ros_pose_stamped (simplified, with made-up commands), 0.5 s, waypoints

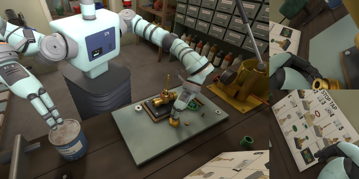R 393 -406 294, 0 0 -100, 100 0 0, 81, tips 13 -10 103, 18 89 104, 3 90 105. L 571 -57 73, 0 0 -100, -5 100 0, 15, tips 13 -25 105, 20 -53 105, 6 -52 105. Base. Camera 679 -439 533, -49 58 -66, 77 63 -2
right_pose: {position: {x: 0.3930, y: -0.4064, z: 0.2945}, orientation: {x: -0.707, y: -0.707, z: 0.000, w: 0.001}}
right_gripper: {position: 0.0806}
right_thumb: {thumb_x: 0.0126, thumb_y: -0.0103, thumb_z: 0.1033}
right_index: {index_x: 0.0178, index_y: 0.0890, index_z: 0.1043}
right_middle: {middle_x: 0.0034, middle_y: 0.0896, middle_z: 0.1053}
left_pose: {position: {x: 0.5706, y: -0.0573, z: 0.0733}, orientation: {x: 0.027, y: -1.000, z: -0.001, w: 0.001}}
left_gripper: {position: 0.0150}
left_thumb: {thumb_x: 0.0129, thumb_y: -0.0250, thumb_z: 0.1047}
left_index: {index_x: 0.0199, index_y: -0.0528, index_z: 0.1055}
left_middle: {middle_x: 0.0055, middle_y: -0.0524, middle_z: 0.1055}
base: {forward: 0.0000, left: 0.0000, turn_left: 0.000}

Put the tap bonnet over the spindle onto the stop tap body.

right_pose: {position: {x: 0.3928, y: -0.4068, z: 0.2944}, orientation: {x: -0.707, y: -0.707, z: 0.000, w: 0.001}}
left_pose: {position: {x: 0.5704, y: -0.0574, z: 0.0836}, orientation: {x: 0.027, y: -1.000, z: -0.001, w: 0.001}}
left_gripper: {position: 0.0006}
left_thumb: {thumb_x: 0.0136, thumb_y: -0.0363, thumb_z: 0.1017}
left_index: {index_x: 0.0192, index_y: -0.0467, index_z: 0.1034}
left_middle: {middle_x: 0.0054, middle_y: -0.0461, middle_z: 0.1034}
base: {forward: 0.0000, left: 0.0001, turn_left: 0.000}
